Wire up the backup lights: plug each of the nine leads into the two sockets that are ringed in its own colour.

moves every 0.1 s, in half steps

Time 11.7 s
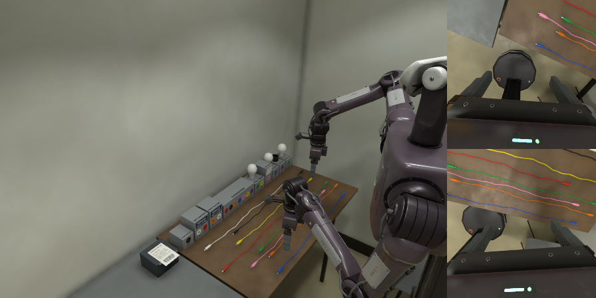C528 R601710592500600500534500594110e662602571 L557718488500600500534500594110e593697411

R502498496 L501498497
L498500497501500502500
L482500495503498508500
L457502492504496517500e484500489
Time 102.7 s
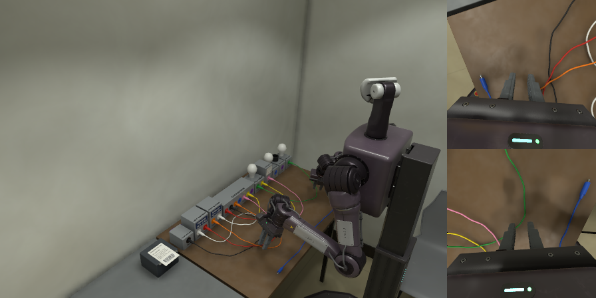C528 R625767637502594535596508473022e689733574 L540767525470594483450500587022e609732474

R633514529497542492500 L567514441499458498500
R632514527497542492500 L564516440499458498500
R620514525497538492500 L555514448500464500500e534470457
R604512521498534494500 L543510460500472500500e527476468
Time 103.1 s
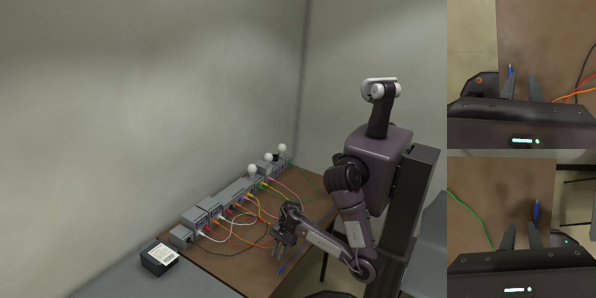C528 R650770643515594531586503449022e694729563 L551769514476594476429500570022e618726462

R576508515497524495500 L530508473500480500500e519482478
R549504509498516497500 L521506482500486500500
R522502505 L510502489
L502500496
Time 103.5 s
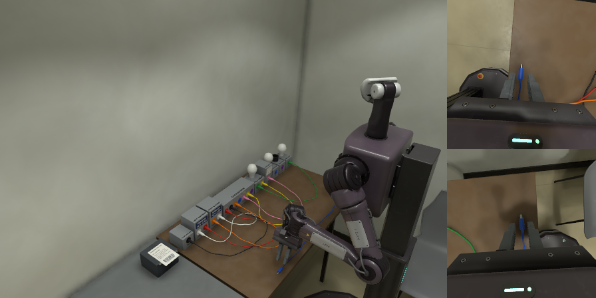C528 R662771645521594527578500437022e693728559 L556771510479594473421500562022e621722458

R502500499 L502500499
hold
R499502498500500500496 L502502499500500500496
R499514498 L499516498500498500500
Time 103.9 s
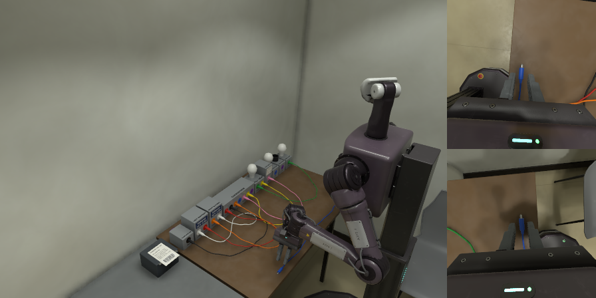C528 R662771645521594527578500437022e693728560 L556771510479594473421500562022e621722458

R498528497 L499532498
R498540497500498500500 L501542497
R499546498 L501546497
R501538497 L499538498
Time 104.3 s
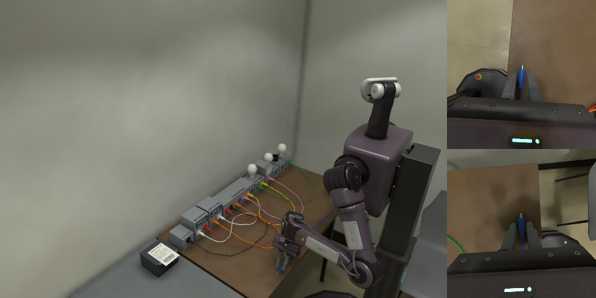C528 R662780645522594527579500438018e706724568 L556780510479594473421500561018e613722453

R501526497 L500528500
R499514498 L502514499
R501504497498500501482 L501504497502500499482
hold
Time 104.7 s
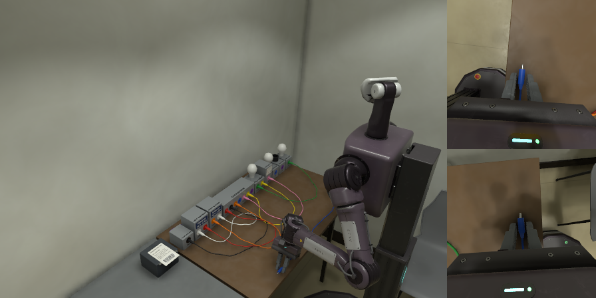C528 R662783645521594527579500438018e710722572 L556783510479594473421500561018e610721451

R502502499500500500500
hold
hold
hold
R498500501 L498500501
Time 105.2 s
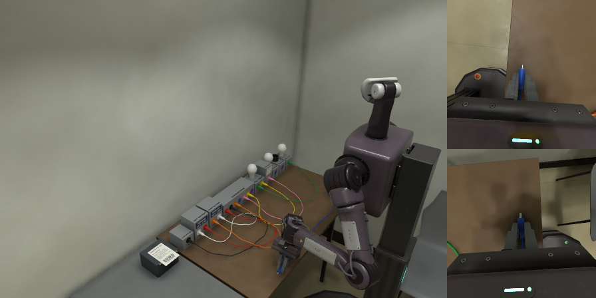C528 R662783645521594527579500438010e710722572 L556783510479594473421500561010e610721451

R484486508 L485488514
R464470521 L468470532
R438454537500496500500e387554498 L447452555498502501500e507548593
R416446551500492500500e375550523 L431444575498506501500e480554613
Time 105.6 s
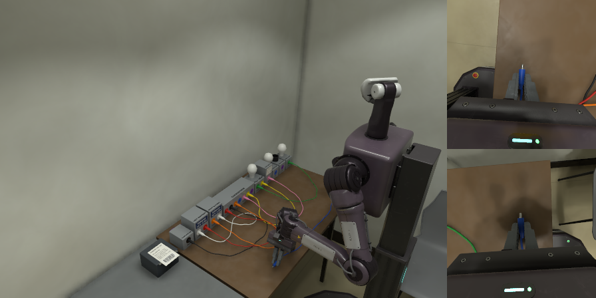C528 R654777649520594527579500439010e695730570 L550777517479594473421500561010e612728464

R401452561500488500500e391536556 L422450593498514501500e448546612
R393466566502480499500e413522579 L420464601498520501500e423534602
R392480572502474499500e433510595 L419476607501526502500e410520589
R393488571500470500500 L424486611501532502500e406506579
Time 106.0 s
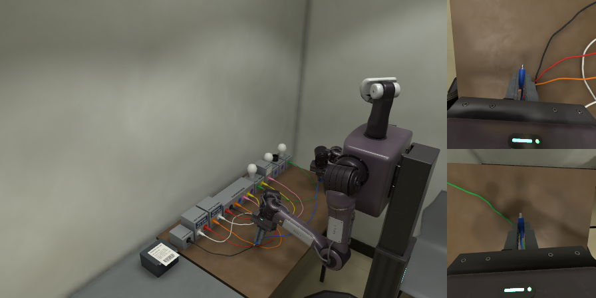C528 R631770665518594530587499451010e675736587 L532769539475594475431501572010e597736487

R392492565501458502500 L432490617501540502500e407494574
R394494556501448502500 L445492621501548502500e414486567
R410494541499442503500 L466492617501556502500e430482557
R428494525499440503500 L486494608503562501500e446482546
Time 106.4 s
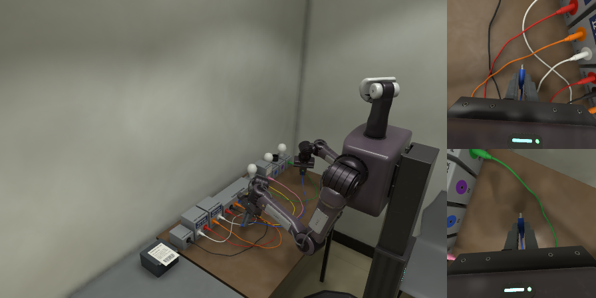C528 R608769678506594534599499486010e665732605 L519767566468593485461501592010e579733503

R444494510501438502500 L508496597503566498500
R457492499501438502500 L521496589502566499500
R464492492498438501500e494494513 L531498582502564499500
R467494490498438501500e486500497 L535498577502564499500
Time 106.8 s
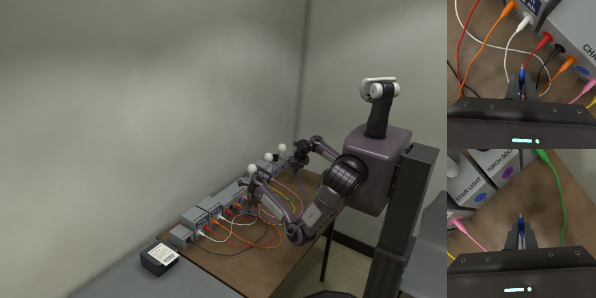C528 R597767679489594532594500533010e664730611 L523766587465594503509501600010e572730510

R468494487500438500500e480502491 L539498575501564497500
R467496490500440500500e475500495 L536502574501562497500
R460514500500448500500e492488524 L521518577502554499500
R454532510500460500500e511478550 L502534570502544499500
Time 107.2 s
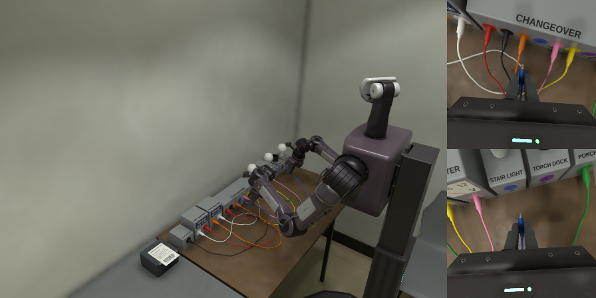C528 R589768678476594524571500571010e661730611 L530768605471594518553501585010e563724515

R463536517501478502500e513480546 L485540547501524497500
R476530515501492502500 L480532525502508499500
R491514508 L487516506
hold
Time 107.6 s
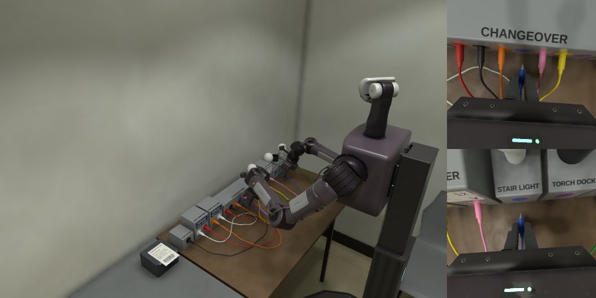C528 R583775682473594521563500578010e663727618 L527775612474594521563500578010e555719518

R502498496
hold
hold
hold
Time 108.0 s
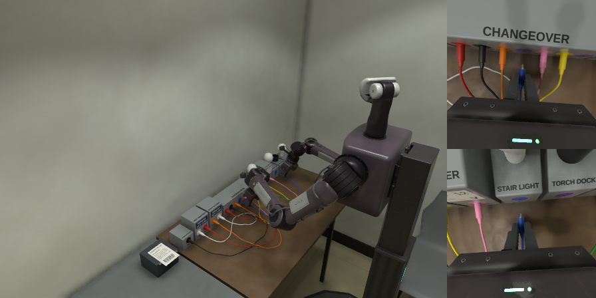C528 R583775681473594521563500578010e663727618 L527775612474594521563500578010e555719517

R500496496 L498498497
hold
hold
hold
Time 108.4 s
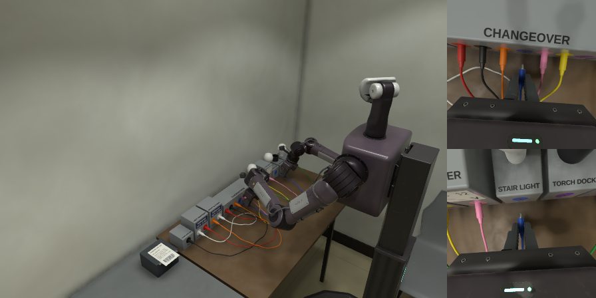C528 R583775681473594521563500578010e663727618 L527775612474594521563500578010e555719517

R493496504 L493498504
R487494513 L485496510
R484494515 L484496512
R484496512 L484496512
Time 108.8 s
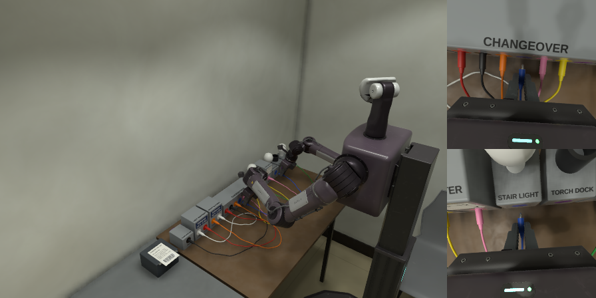C528 R580775684473594521563500578010e661725620 L524775614474594521563500578010e554717520

R486496511 L487496509
R488496508 L487496506
R484494508 L485496510501500502500
R480494513503500501500 L480494513502500503500
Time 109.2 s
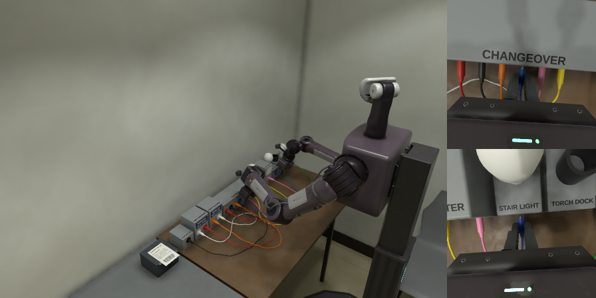C528 R578775686474594521563500578010e658723623 L521775617474594521563500578010e553715522

R476492518505500504500 L475492516503500505500
R471490521 L472490520
R476490518504502507500 L476490518505498504500
R479490516 L476490515
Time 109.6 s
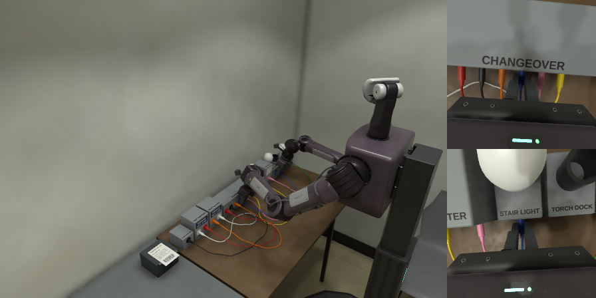C528 R576774687474594521563499578010e656721624 L520775617474594520563501577010e553713525

R488494508503500505500 L487492509
R497496499502500503500 L497496502504498502500
R502498496 L501496497
R504500495501500502500 L501498494
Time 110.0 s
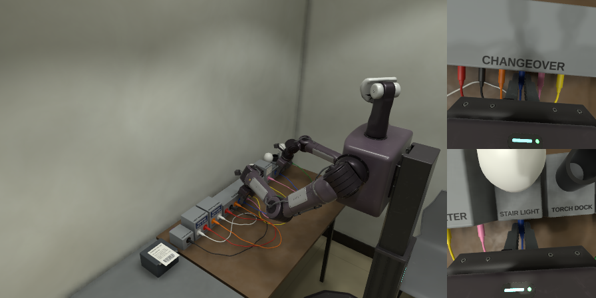C528 R576774687474594522563499578010e657723624 L520775617473594521563501578010e553714524

R503500493 L501498494501500502500
hold
hold
R501498497500500500512 L501498497500500500512
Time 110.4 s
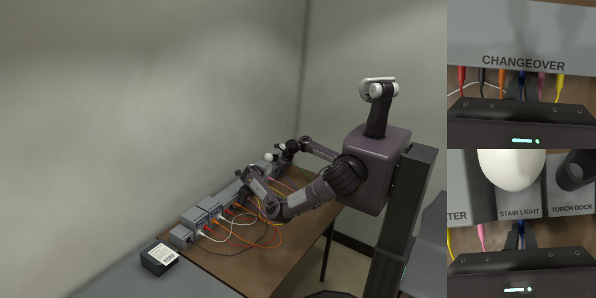C528 R576774687473594522563500578010e658723623 L520775617473594521563501578010e553715523

R499498498 L499498498
hold
hold
R501494497 L501496497
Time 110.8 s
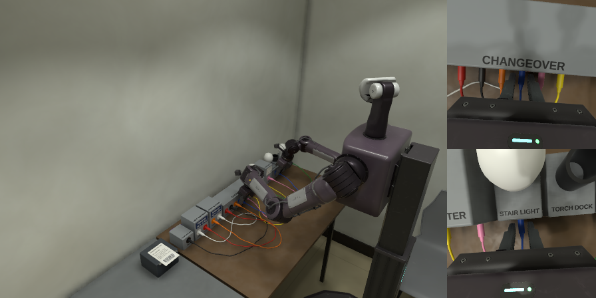C528 R576775687473594522563500578022e658723623 L520775617473594521563501578022e553715523

R501492494 L502492496
R503484493 L508474490
R506476491 L511454481502496499500e506506498
R511464488 L502442451501482494500
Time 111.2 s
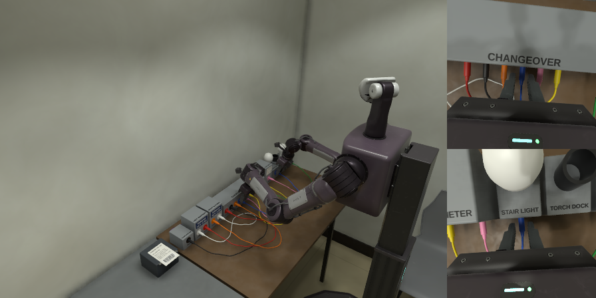C528 R577772687473594522563500578022e657723622 L521771616473594521563500578022e554716522

R515456483501498502500 L485444422500466488500
R525458472503494505500 L468458406500454486500
R534466464506488510500 L460476400500450486500e578536514
R543478456510484515500 L454484392502446485500e575534502
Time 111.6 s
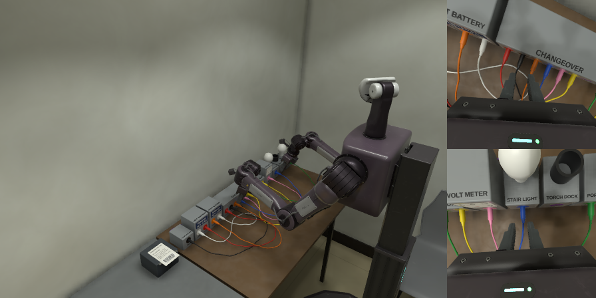C528 R582763681468592523559500581022e659727616 L515760597477596514534494594022e568724524

R549486450512482519500 L451484386504442483500e550520501
R550488444514480522500 L445484388505442485500
R549488443512478523500 L439486394506442484500
R549490443511478524500 L433486398509440485500
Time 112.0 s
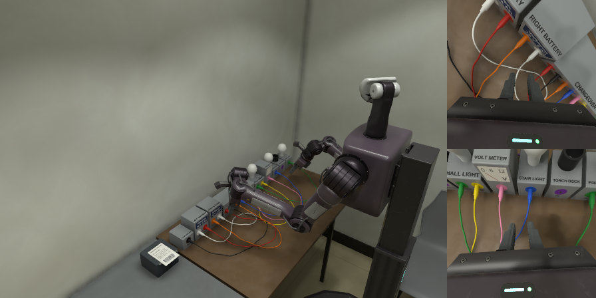C528 R593761670450583526546500589022e679732603 L502757574484598510490489599022e577727524

R547490444510478522500 L429486403511440488500
R545488445508480521500 L425486405513442491500
R541490450508482521500 L425486408513444491500e456488488
R535492458506484517500 L427488416515448493500e453486485
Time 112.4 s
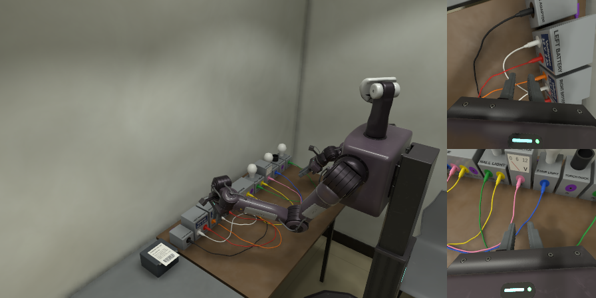C528 R602759659436573523533500594022e695731587 L488755555487598513452483586022e570725523

R529494467504488514500 L434490426514452496500e457488478
R523496476502492511500 L449492442511462498500
R517496482501494509500 L465494461507476500500
R510498489500496504500 L483496480503488501500
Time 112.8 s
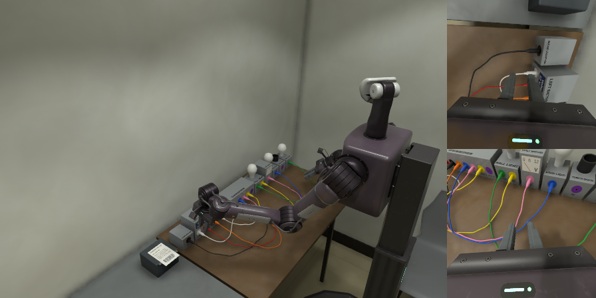C528 R608757652426565519525500597022e700729579 L474753540486597518426478563022e563723519

hold
R502500499 L500498500
L502500499500500500500
hold
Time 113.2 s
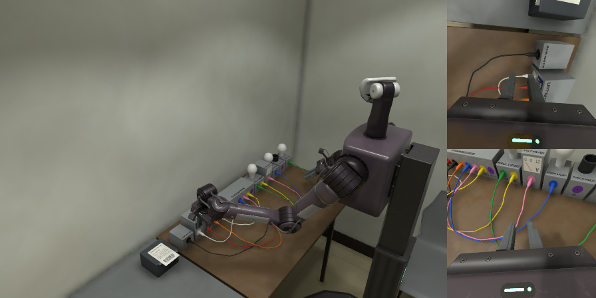C528 R608757652426565519524500597022e700729578 L473753539486597518424478561022e562723519

B505500500
B515501500
B528503500
B537503500
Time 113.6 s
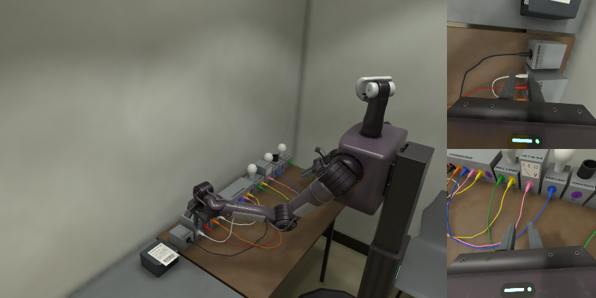C528 R604757655426564519524500597022e695729582 L469752542485597518424477561022e557723522

B541503499
L498500501 B539503499
B531503500
B519502500
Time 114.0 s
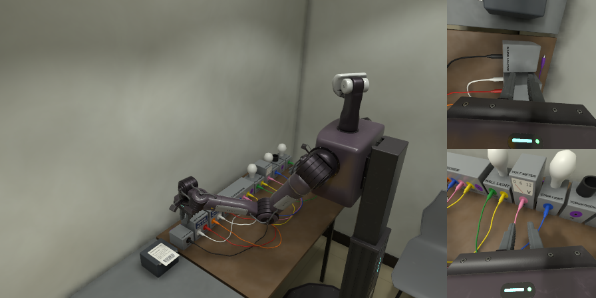C528 R588758666426565518524500597022e681729591 L452753554486597518424478562022e543723532

hold
hold
hold
hold
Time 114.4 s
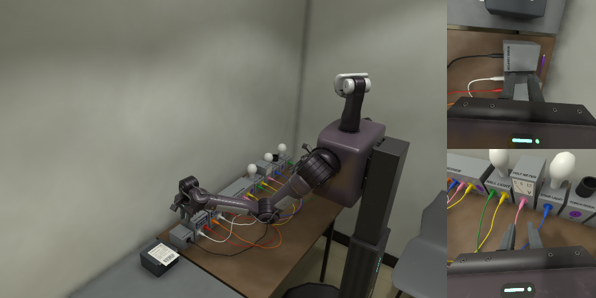C528 R589757665426564519524500597022e680729592 L453752553486597518424477561022e542723533

hold
hold
hold
hold
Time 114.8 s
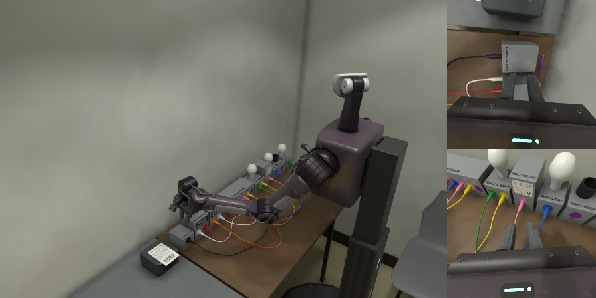C528 R588757666426565519524500597022e680729592 L452753554486597518424478561022e542723533

hold
hold
L486504511500500500497
L471510526
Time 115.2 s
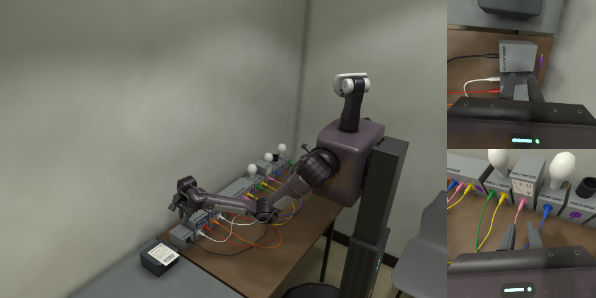C528 R588757666426565519524500597022e680729592 L450753556486597518424478562022e540722532

L458516534
L450520541
L452526540
L457532537
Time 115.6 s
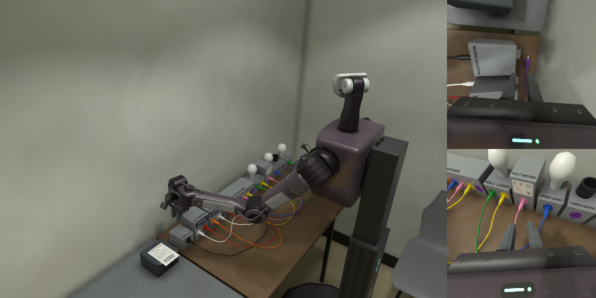C528 R588757666426565519524500597022e680729592 L440759565487598517424479562019e530717527

L466538529
L477540520
L486536511
L493528504
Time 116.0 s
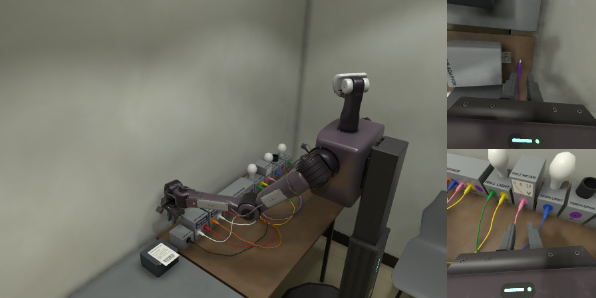C528 R588757666426565519524500597022e680729592 L435767569486597518424478562019e524712525

L498514501
L503504501
hold
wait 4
L504496500
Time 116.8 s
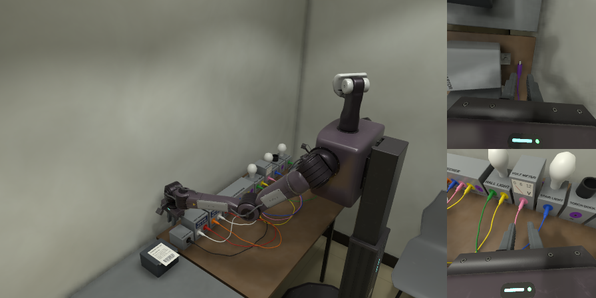C528 R588757666426565519524500597022e680729592 L435769569486597518424478561019e524712525

hold
hold
hold
L498520501
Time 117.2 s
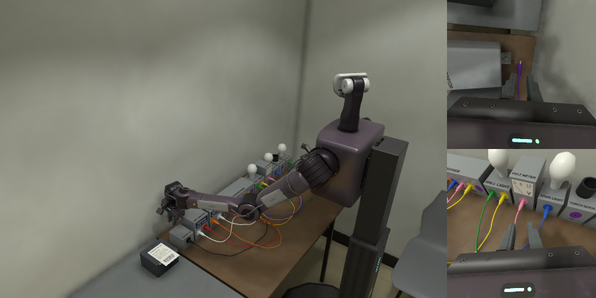C528 R588757666426565519524500597022e680729592 L435770569486597518424478561019e524712525

L495542503501498502500
L494548502
L494544502
L496536500500500500500
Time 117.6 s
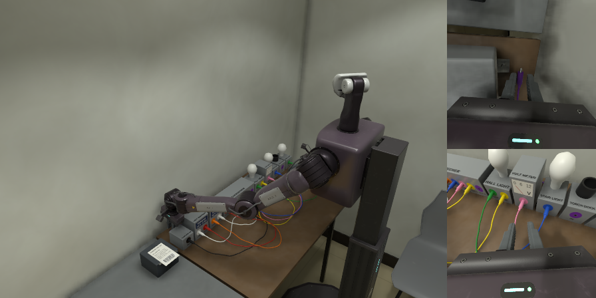C528 R588757666426565519524500597022e680729592 L433780570485597518424477561019e522709525

L500528500
L502514499
hold
L503502498500500500481
hold
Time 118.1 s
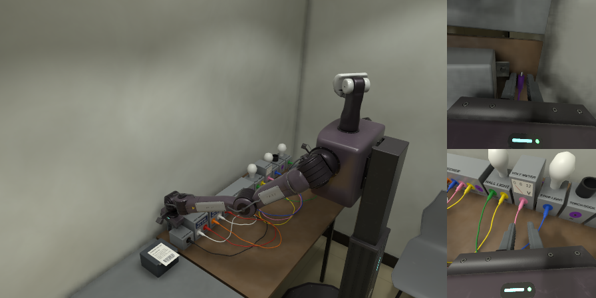C528 R588757666426565519524500597022e680729592 L433783570485597518424477561019e520707525

hold
hold
hold
hold
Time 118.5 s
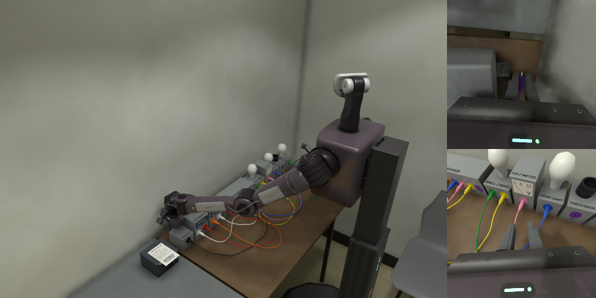C528 R588757666426565519524500597022e680729592 L433783570485597518424477561011e520707525

hold
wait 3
L503488498
L503470498
L504448500
